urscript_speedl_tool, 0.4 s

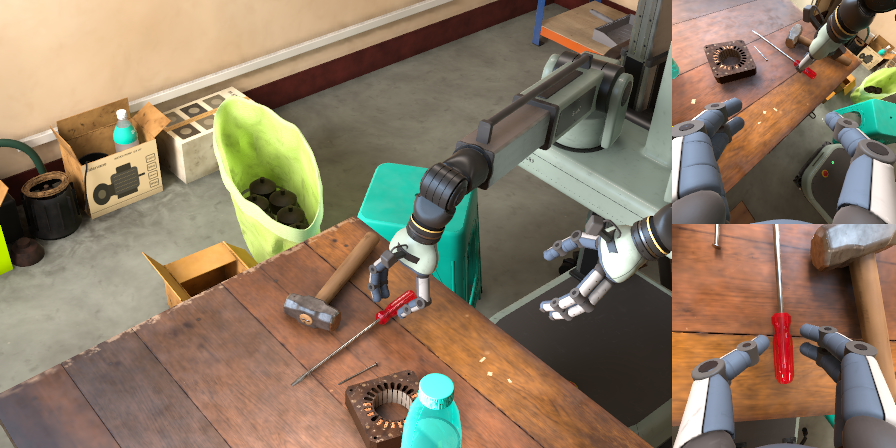R 98 1078 1161, -30 95 -8, -69 -16 71, 34, tips 0 -25 144, 12 25 146, -12 25 146. L 330 918 1036, -71 67 21, 14 -15 98, 92, tips 0 56 146, 12 -54 147, -12 -54 147. Camera 1112, 0 62 79, 100 0 0

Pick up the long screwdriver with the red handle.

speedl(in_tool([-0.003, -0.001, 0.019, 0.00, 0.00, 0.00]), a=5) # right
rq_move(185) # right
set_thumb([0.000, -0.023, 0.009]) # right
set_index([0.000, 0.013, 0.005]) # right
set_middle([0.000, 0.013, 0.005]) # right
speedl(in_tool([0.000, 0.000, 0.000, 0.00, 0.00, 0.00]), a=5) # left
rq_move(102) # left
set_thumb([0.000, -0.021, 0.001]) # left
set_index([0.000, 0.021, 0.000]) # left
set_middle([0.000, 0.021, 0.000]) # left
